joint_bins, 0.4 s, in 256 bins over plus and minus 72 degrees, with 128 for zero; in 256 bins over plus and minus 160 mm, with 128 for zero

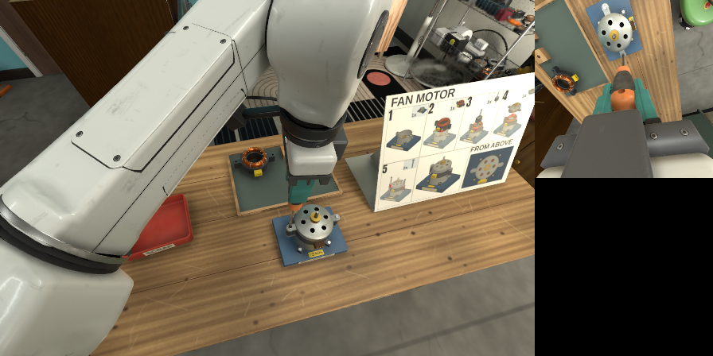R joints -71 81 80 116 -86 -103 55, 697 95 265, 0 1 -100, -99 15 0, 31. Torso joints 487. Base. Head -12 56. Camera 512 181 577, 55 -11 -83, -20 -98 0

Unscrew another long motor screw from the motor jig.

128 129 129 128 127 128 42 1 128 128 128 128 128 128
